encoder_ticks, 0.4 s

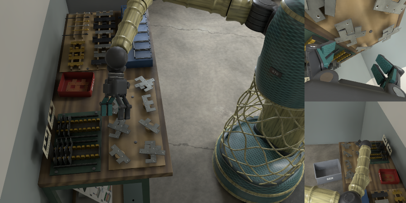R joints 102 58 75 100 -76 -42 32, 861 -239 99, 44 52 -73, -20 85 48, 106. Torso joints 558. Camera 1198 470 1038, -40 -54 -74, -80 60 -1
3210,2704,2903,3181,1186,1568,2413,106,558

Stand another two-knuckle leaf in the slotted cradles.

3268,2649,2834,3211,1025,1406,2303,106,560
